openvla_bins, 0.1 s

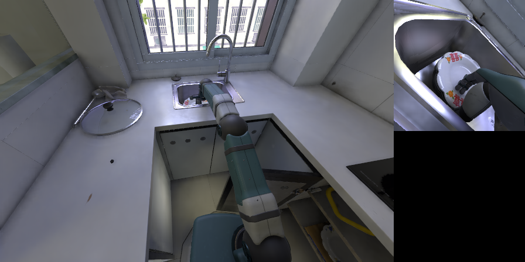R 19 -146 923, 3 79 61, -20 -59 78, 46, tips 15 17 125, 24 78 125, 6 78 125. Base. Head 6 46. Camera 1273, 0 -70 -72

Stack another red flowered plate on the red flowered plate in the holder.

128 128 128 128 128 128 96 128 130 128 128 126 128 128 126 128 128 128 128 128 128
